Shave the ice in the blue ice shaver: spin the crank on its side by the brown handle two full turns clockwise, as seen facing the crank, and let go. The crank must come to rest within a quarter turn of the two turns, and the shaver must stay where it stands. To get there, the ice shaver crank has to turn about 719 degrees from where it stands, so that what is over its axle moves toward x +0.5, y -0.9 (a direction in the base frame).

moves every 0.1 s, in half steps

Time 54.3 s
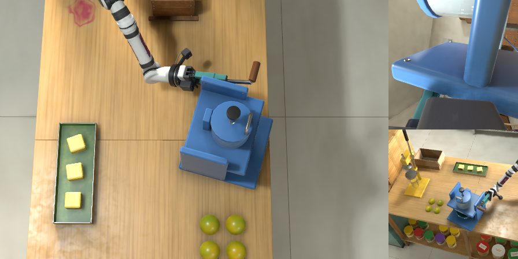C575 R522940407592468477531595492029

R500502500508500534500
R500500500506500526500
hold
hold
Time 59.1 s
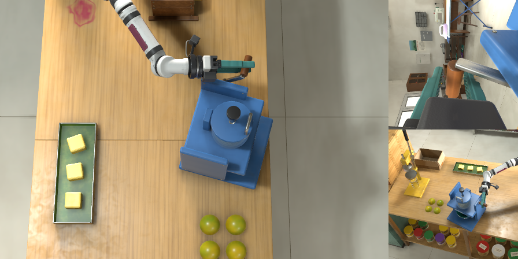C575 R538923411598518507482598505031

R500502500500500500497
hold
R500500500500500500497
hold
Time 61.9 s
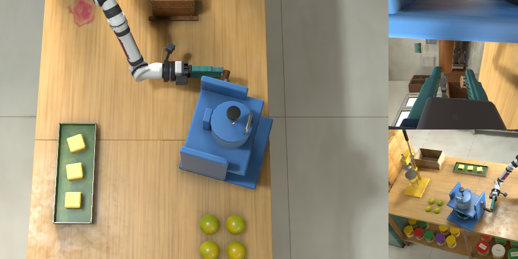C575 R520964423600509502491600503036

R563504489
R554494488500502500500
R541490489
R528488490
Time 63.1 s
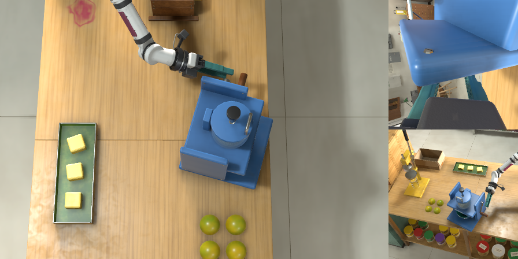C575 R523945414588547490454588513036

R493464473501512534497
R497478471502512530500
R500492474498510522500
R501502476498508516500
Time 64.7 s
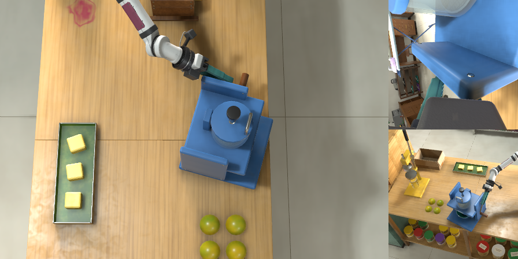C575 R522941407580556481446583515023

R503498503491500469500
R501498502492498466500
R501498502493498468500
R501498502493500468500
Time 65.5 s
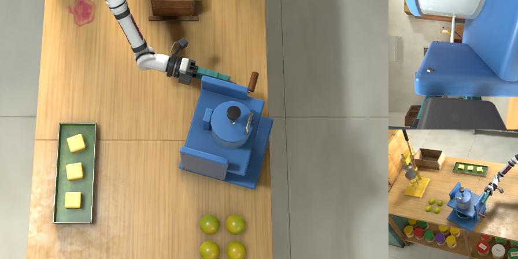C575 R522940407597506476494600501023

R502496499492500466500
R502496499492498466500
R502496499492498466500
R502496499492500466500
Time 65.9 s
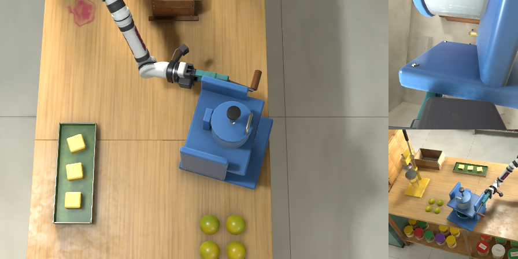C575 R522940407595480477519598494023

R500496500492500466500
R500496500494500470500
R500496500496500476510
R500498500498500486507
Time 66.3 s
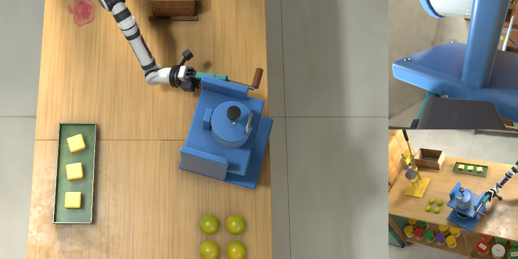C575 R522939407589460478538592489024

hold
hold
R500500500501500502500
R500502500503500512500
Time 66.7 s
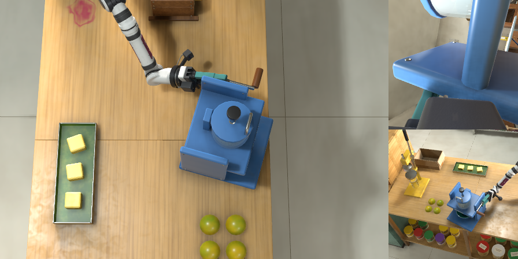C575 R522939407589461478538592489030

R498504501508500525500
R498504501509500531500
R500502500510500535500
R502502499510498535500
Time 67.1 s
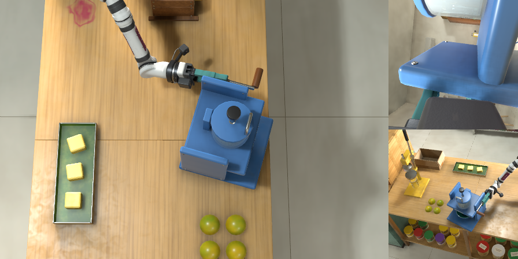C575 R522940407596484476516599496030

R500502500508498536500
R500502500509500537500
R500502500511500537500
R501502502510500535500
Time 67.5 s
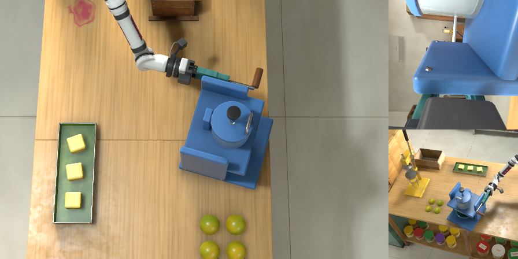C575 R522940407596511476490599503030

R500502500508500536500
R500502500508500536500
R498500501508500529500
R500500500505500517500
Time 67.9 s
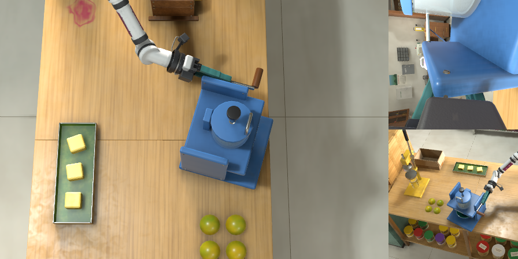C575 R522940407591534477468594509030

R500500500
R500500500
R500500500500500500470
R500500500
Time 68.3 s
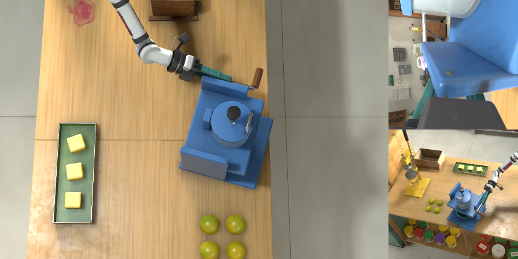C575 R522941407591535478466594509030

hold
hold
R500500500499500498500
R501500502496500486500
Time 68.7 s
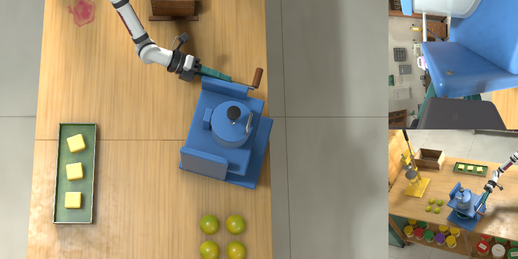C575 R522940407591533477468594509023

R501500502494500474500
R501500502493500468500
R501498502492498464500
R503498501491498463500
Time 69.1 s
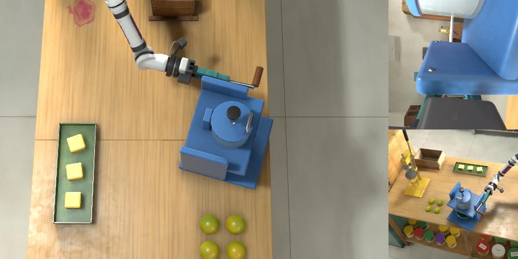C575 R522940407597507476493600502024

R500498500490500465500
R500498500490502465500
R500498500491500463500
R500498500491500463500
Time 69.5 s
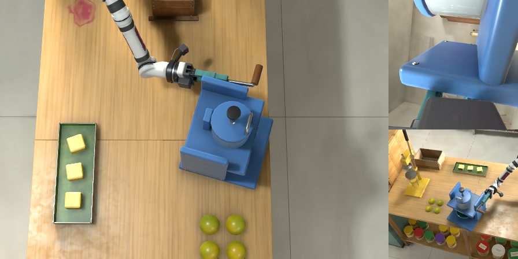C575 R522940407595478477521598494023

R500498500492500464500
R501498497492500466500
R499498498494500470500
R499498498497500482500
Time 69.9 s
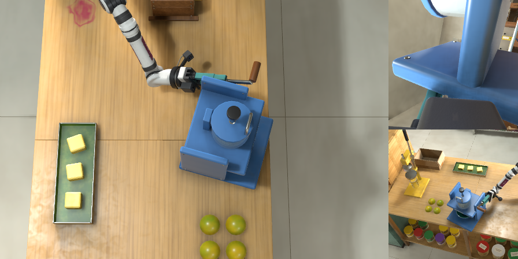C575 R522939407587455479543589488023

hold
hold
R499500498502502499510
R499500498502502499506
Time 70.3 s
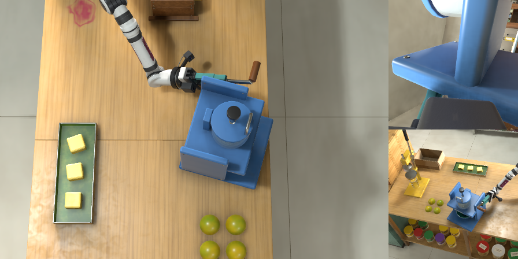C575 R522939407587455479544589488023

hold
hold
R502500499501500502500
R502500499504500516500
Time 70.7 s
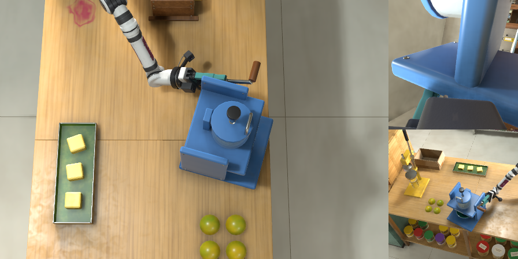C575 R522940407587457478542590488029

R500500500508500529500
R501502502508498536500
R503502501509498533500
R500500500507500521500
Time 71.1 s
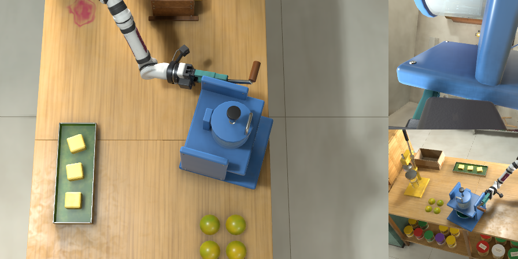C575 R522940407595479476520598495029

hold
hold
R502500499500500500471
hold
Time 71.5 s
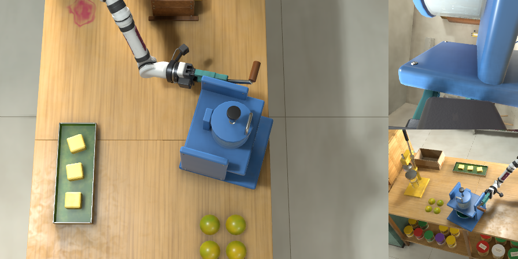C575 R522940407595481476518598495027

hold
hold
R500500500499500498500
R500500500496500484500
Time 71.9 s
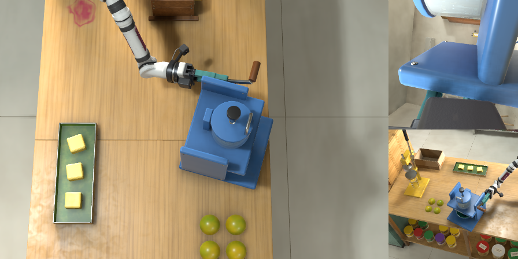C575 R522940407595479476520598495023

R500498500490500472500
R500498500490500465500
R500498500493500468500
R500498500496500480500
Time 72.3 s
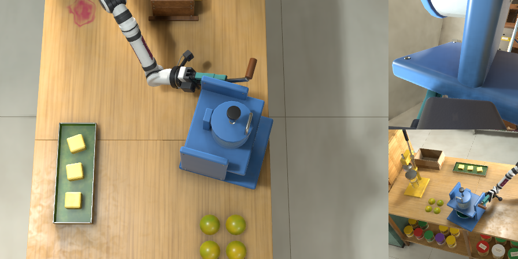C575 R522939407587456479542590488023

R500500500
hold
hold
R500500500502500499517
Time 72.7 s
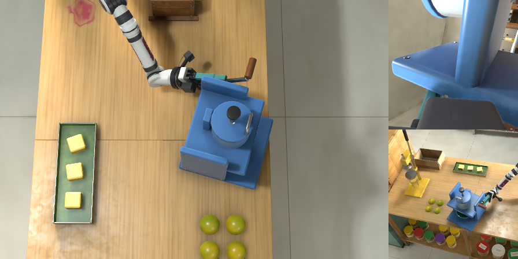C575 R522939407587455479543589488023

hold
hold
hold
hold
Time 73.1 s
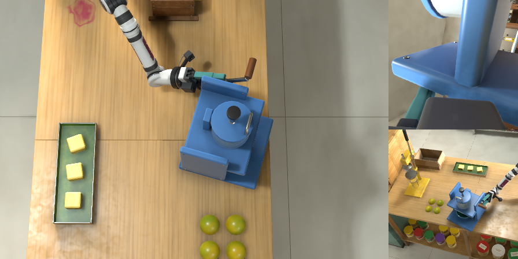C575 R522939407587455478544589488040

hold
R499502509500496506500
R497506523501492517500
R494498533500486526500
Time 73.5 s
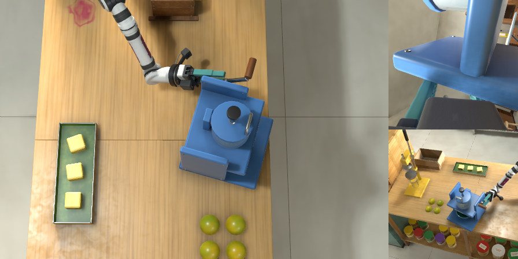C575 R521940410591462481536593490040

R494480533500480530500
R499462529502478532500
R507450521504480535500
R514446514506482536500
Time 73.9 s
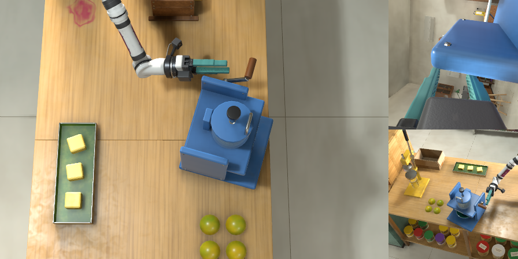C575 R522931416599486494514599497040

R518446506508486536500
R523454497508488536500
R531468491508490536500
R538486486509494533500
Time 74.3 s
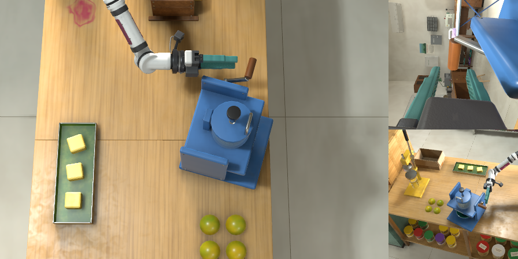C575 R528923415599512503488599503040

R547502483507498527500
R549508482505500517500
R541502483503500507500
R525494492500500500500
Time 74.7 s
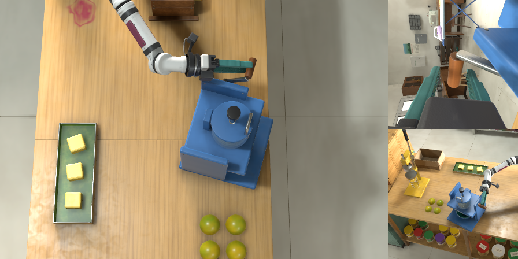C575 R537923411597523505476597506040

R504486498498500494500
R488480507500500494500
R476478514500498494500
R484486513500498494497
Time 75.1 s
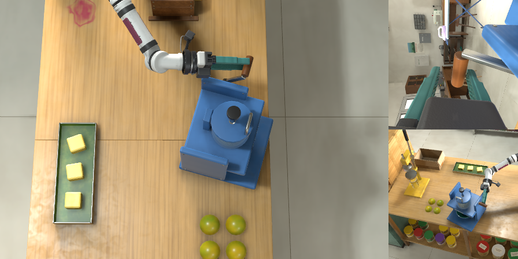C575 R534920413598519505481598505041

R505506502
R522516495499498498500
R527516493499498498497
R521512493
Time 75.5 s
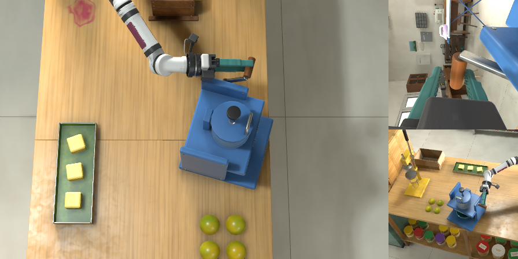C575 R538923412598518506482598505036

R511504495
hold
hold
R502498499500500500497
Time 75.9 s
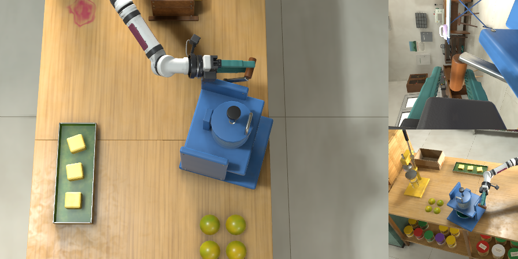C575 R538923412598518506481598505034

R502500499500500500496
hold
R502496499499500498497
hold
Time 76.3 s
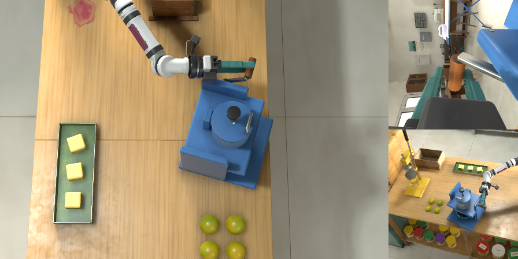C575 R538924412598519506481598505031

hold
hold
hold
hold
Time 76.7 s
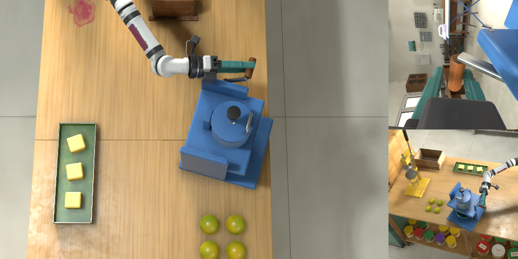C575 R538924412598519506481598505031

hold
hold
hold
hold
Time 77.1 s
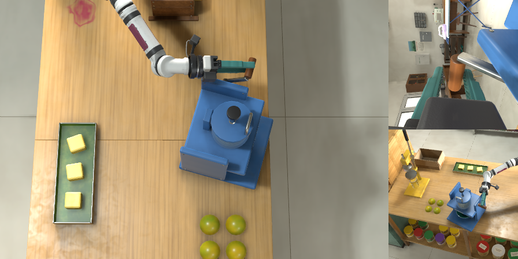C575 R538924412598519506481598505031

hold
hold
hold
hold
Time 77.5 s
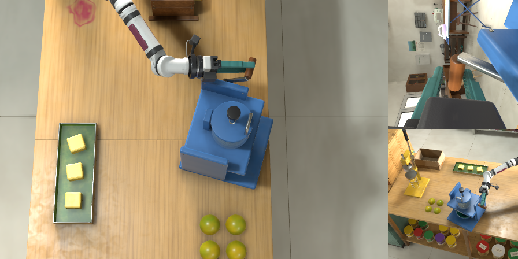C575 R538924412598519506481598505031

hold
hold
hold
hold
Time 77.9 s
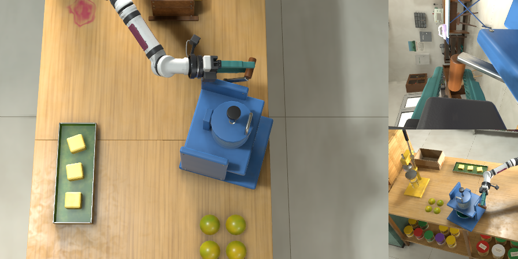C575 R538924412598519506481598505031

hold
hold
hold
hold
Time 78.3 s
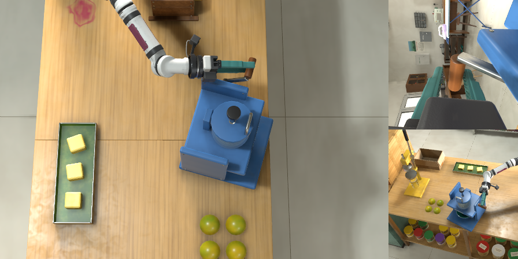C575 R538924412598519506481598505031

hold
hold
hold
hold
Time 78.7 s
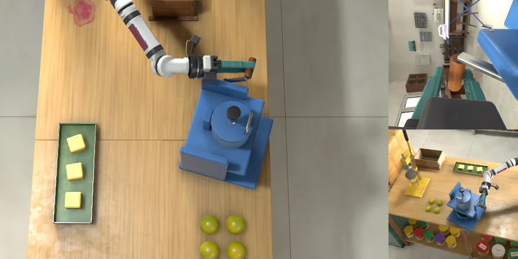C575 R538924412598519506481598505031

hold
hold
hold
hold
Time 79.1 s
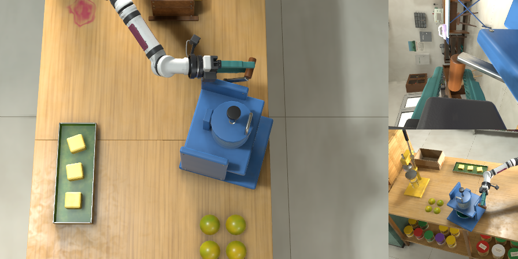C575 R538924412598519506481598505031

hold
hold
hold
hold
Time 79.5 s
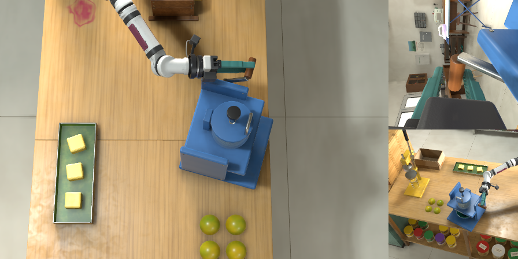C575 R538924412598519506481598505031

hold
hold
hold
hold
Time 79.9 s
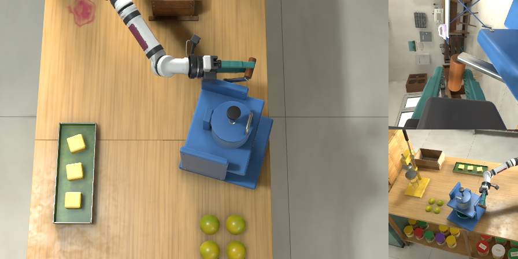C575 R538924412598519506481598505031

hold
hold
hold
hold
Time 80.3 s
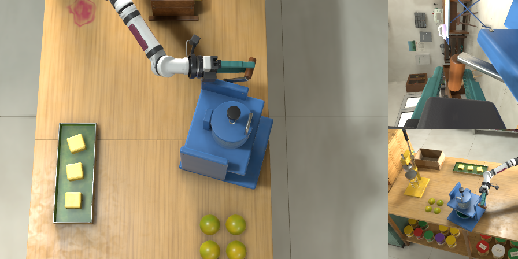C575 R538924412598519506481598505031

hold
hold
hold
hold
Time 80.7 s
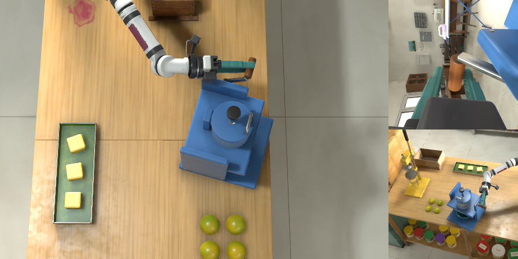C575 R538924412598519506481598505031

hold
hold
hold
hold
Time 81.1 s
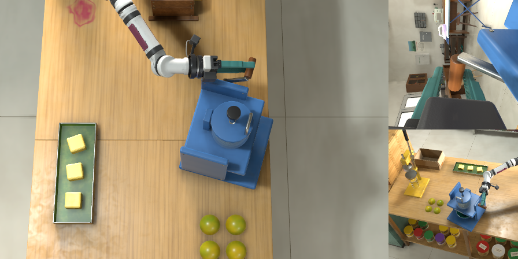C575 R538924412598519506481598505031

hold
hold
hold
hold
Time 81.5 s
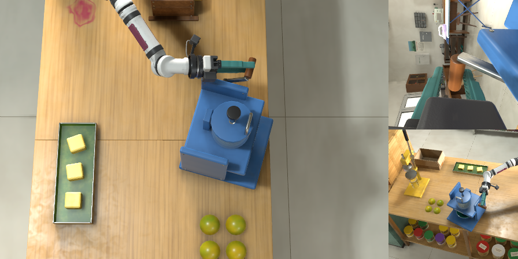C575 R538924412598519506481598505031

hold
hold
hold
hold
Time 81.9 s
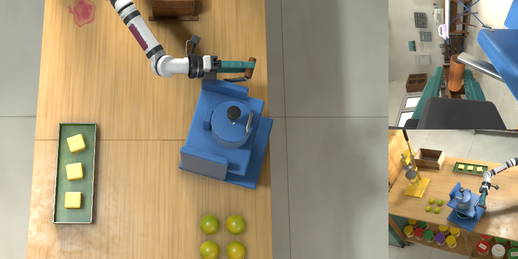C575 R538924412598519506481598505031

hold
hold
hold
hold
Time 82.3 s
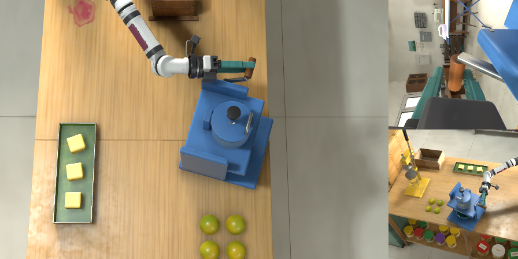C575 R538924412598519506481598505031

hold
hold
hold
hold
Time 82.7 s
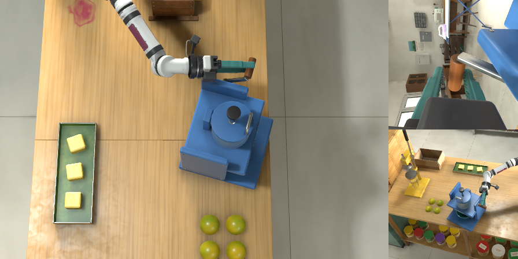C575 R538924412598519506481598505031

hold
hold
hold
hold
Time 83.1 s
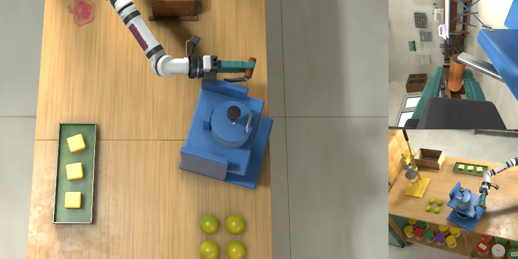C575 R538924412598519506481598505031

hold
hold
hold
hold
